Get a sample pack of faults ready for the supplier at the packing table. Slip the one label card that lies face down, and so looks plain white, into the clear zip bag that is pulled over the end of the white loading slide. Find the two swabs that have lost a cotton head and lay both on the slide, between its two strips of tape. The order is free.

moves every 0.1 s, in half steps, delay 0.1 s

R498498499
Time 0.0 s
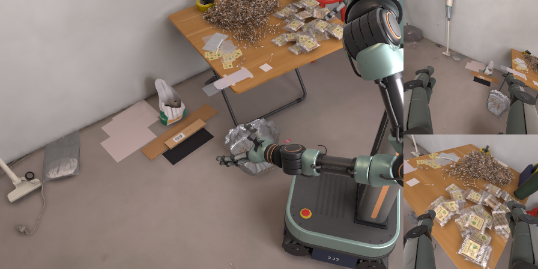C549 R619780684430562535528479594126t500425646i512574647m488574647e665676622 L504761468430537561559482579126t500575645i512426647m488426647e610708400

R490506490501498498500
R473520475500496496500
R453532457501494494500
R434542442502490489500
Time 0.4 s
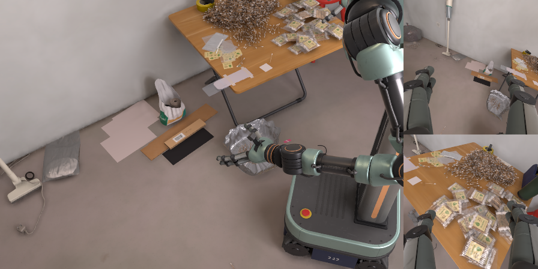C549 R616783681431564534526478594126t500425646i512574647m488574647e665677621 L504761468430538561559482579126t500575645i512426647m488426647e610709400

R421544432503486486500 L499500497
R420538431505484487500
R418532430507484488500
R419526433508484486500
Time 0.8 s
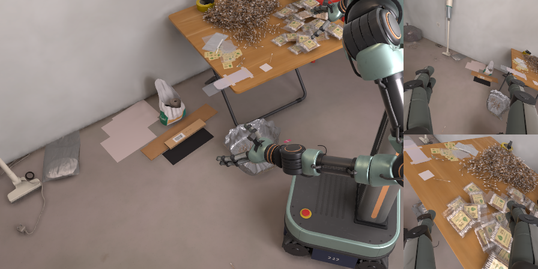C549 R600793666433568529514473595126t500425646i512574647m488574647e665684617 L504761468430538561559482579126t500575645i512426647m488426647e610708400

R434516446507486488500
R462504469504492493500
R481500485502494497500
R486500488501496498500
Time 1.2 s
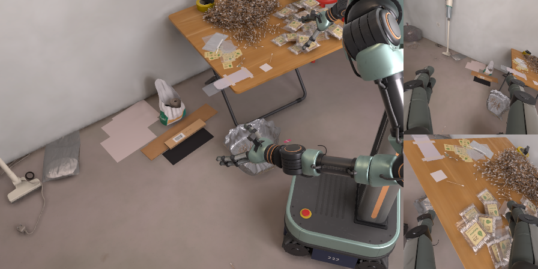C549 R588796656436572527504468595126t500425646i512574647m488574647e664690613 L504761468430538561559482579126t500575645i512426647m488426647e610708400

R486500488501496498500
R485500489502496497500
R485500489504498498500
R485500489504498498500
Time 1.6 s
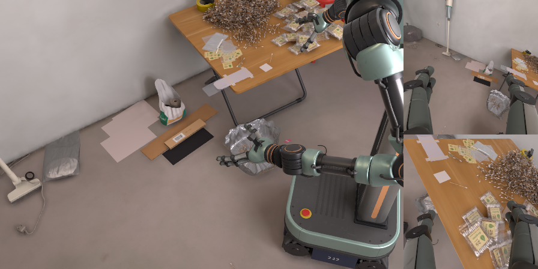C549 R585797654436573526501466594126t500425646i512574647m488574647e664692613 L504761468430538561559482579126t500575645i512426647m488426647e610708400

R485500487502496497500
R486500485502496497500
R486500488
R485498489504498498500
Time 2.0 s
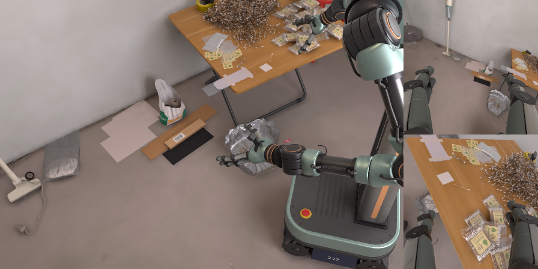C549 R582797651437573526498465594126t500425646i512574647m488574647e664694611 L504761468430538561559482579126t500575645i512426647m488426647e610708400

R485498489504496498500
R478498483505496496500
R449498464511490488500
R422494446517484482500
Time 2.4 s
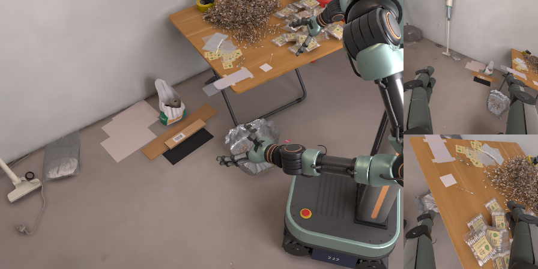C549 R577797648439574527493462592126t500425646i512574647m488574647e663696610 L504761468430538561559482579126t500575645i512426647m488426647e610709400

R413486439523482476500
R422478444524484474500
R432472450523486472500
R447472456521488468500
